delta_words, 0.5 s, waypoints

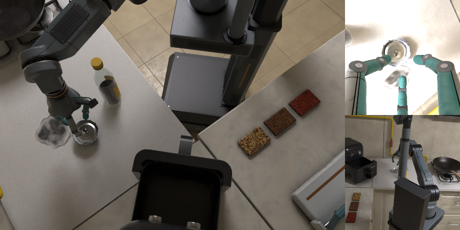R -301 836 310, 6 97 -22, -64 -14 -76, 49, tips 0 -33 147, 28 16 146, -28 16 147. Camera 954, -1 93 37, 100 1 0

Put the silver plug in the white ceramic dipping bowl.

R left 1 up 37 away 4 tipaway 0 open 1t500500500i500500500m499500501
